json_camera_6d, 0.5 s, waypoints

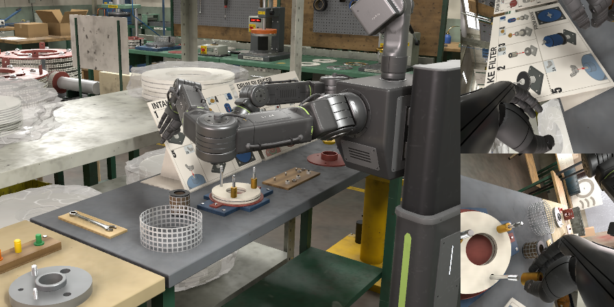R -22 6 1717, -42 82 38, -31 26 -92, 11, tips 13 27 104, 17 50 105, 3 51 105, -10 45 103, -23 46 91. L -188 -44 1699, -55 77 32, -16 27 -95, 36, tips 13 -15 104, 18 -64 106, 3 -64 105, -10 -64 102, -23 -66 92. Base. Camera 614, 1 -96 -28
{"right": {"position": [-0.022, 0.006, 1.717], "rotation": [0.854, 0.501, -0.142, -0.306, 0.262, -0.915], "gripper": 0.011, "thumb": [0.013, 0.027, 0.104], "index": [0.017, 0.050, 0.105], "middle": [0.003, 0.051, 0.105], "ring": [-0.010, 0.045, 0.103], "little": [-0.023, 0.046, 0.091]}, "left": {"position": [-0.188, -0.044, 1.699], "rotation": [0.816, 0.577, 0.027, -0.161, 0.273, -0.949], "gripper": 0.036, "thumb": [0.013, -0.015, 0.104], "index": [0.018, -0.064, 0.106], "middle": [0.003, -0.064, 0.105], "ring": [-0.010, -0.064, 0.102], "little": [-0.023, -0.066, 0.092]}, "base": [0.000, 0.000, 0.000]}

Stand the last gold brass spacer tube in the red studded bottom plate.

{"right": {"position": [-0.021, 0.015, 1.719], "rotation": [0.853, 0.502, -0.141, -0.306, 0.262, -0.915], "gripper": 0.000, "thumb": [0.014, 0.036, 0.101], "index": [0.017, 0.044, 0.103], "middle": [0.004, 0.046, 0.103], "ring": [-0.011, 0.045, 0.103], "little": [-0.023, 0.047, 0.091]}, "left": {"position": [-0.188, -0.044, 1.699], "rotation": [0.817, 0.577, 0.027, -0.161, 0.273, -0.948], "gripper": 0.036, "thumb": [0.013, -0.015, 0.104], "index": [0.018, -0.063, 0.106], "middle": [0.003, -0.064, 0.105], "ring": [-0.010, -0.064, 0.102], "little": [-0.023, -0.065, 0.092]}, "base": [0.000, 0.000, 0.000]}
